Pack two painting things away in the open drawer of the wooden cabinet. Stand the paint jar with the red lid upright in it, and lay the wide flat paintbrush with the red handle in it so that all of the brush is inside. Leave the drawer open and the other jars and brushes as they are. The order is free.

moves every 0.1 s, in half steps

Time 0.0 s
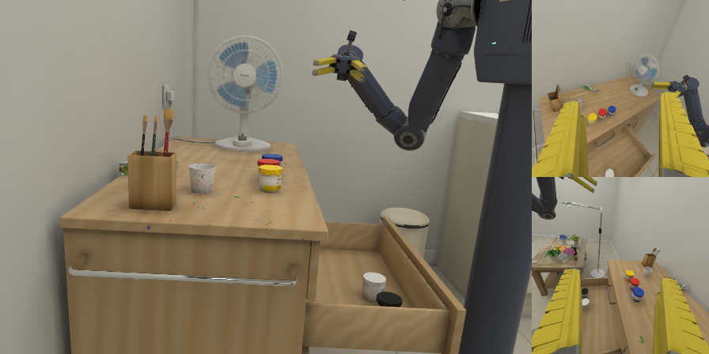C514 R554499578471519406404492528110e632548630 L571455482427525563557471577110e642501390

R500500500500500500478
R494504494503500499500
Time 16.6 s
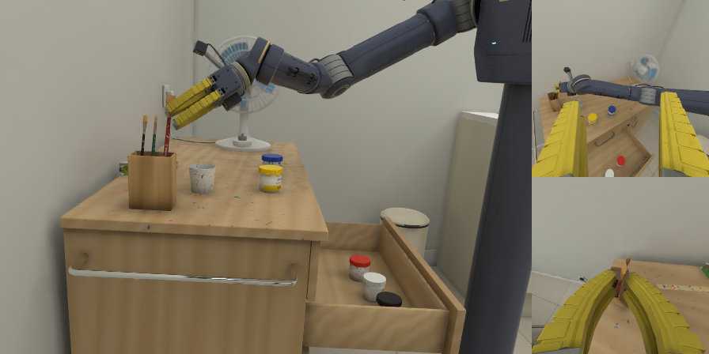C514 R452526471424552462478533592011e546503563 L571455482427525563557471577110e642501390

R499422528
R499416531e484480528
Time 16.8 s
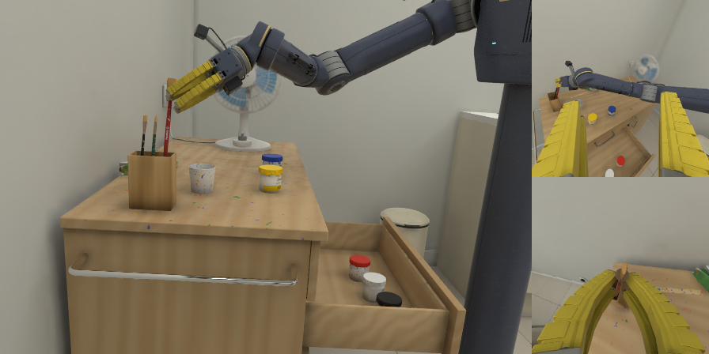C514 R452517474423552462478533592011e544501567 L571455482427525563557471577110e642501390

R500418529
R500436522
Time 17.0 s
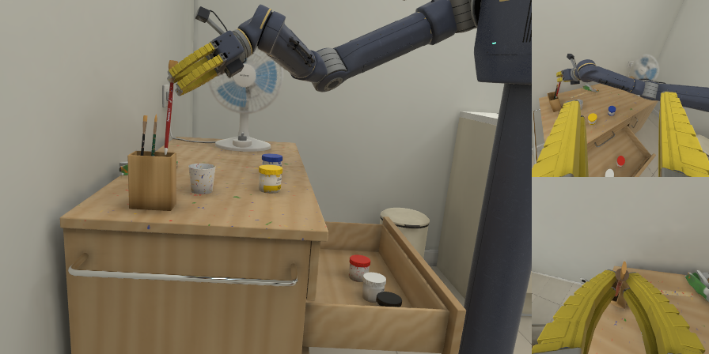C514 R452508477424552462478533592011e543499570 L571455482427525563557471577110e642501390

R499458516
R500482507
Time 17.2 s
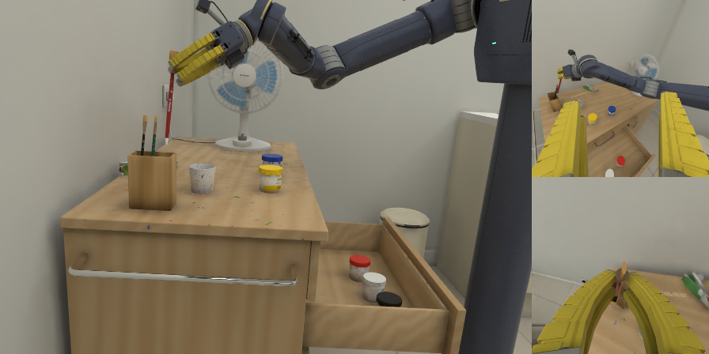C514 R452505479424552462478533592011e541497571 L571455482427525563557471577110e642501390

hold
hold
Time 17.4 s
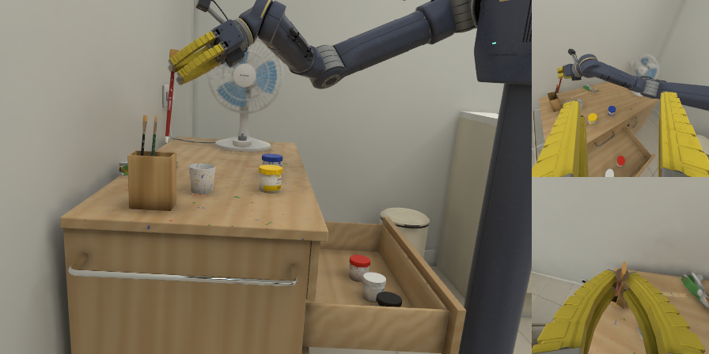C514 R452505479424552462478533592011e541496571 L571455482427525563557471577110e642501390

R515508503498502496500
R533514507494506494500
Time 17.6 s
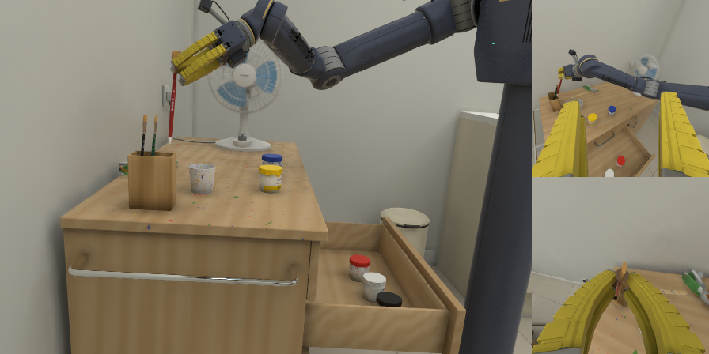C514 R453505479424553462479534591011e542497572 L571455482427525563557471577110e642501390

R556526513490512489500
R576536516488516482500
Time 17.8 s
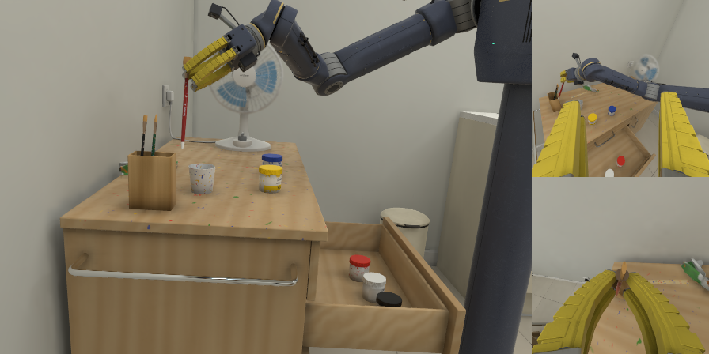C514 R459508480425555464484538591011e544501573 L571455482427525563557471577110e642501390

R591542518485518479500
R598546521485518479500
